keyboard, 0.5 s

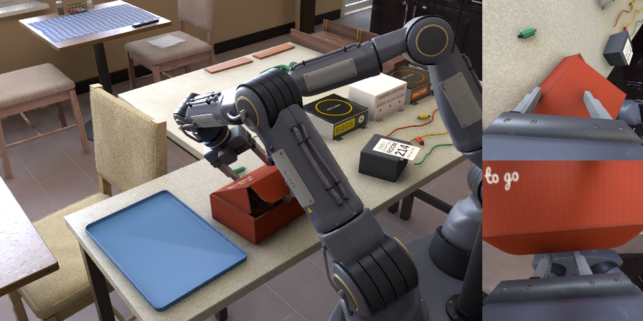R 116 641 906, 25 93 -27, 73 0 69, 40. L 4 679 1043, 57 80 17, 82 -56 -10, 85. Base. Camera 776, -2 53 85, 100 3 0

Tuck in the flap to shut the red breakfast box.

R> a19 f31 w20 i12 j11 L> x1
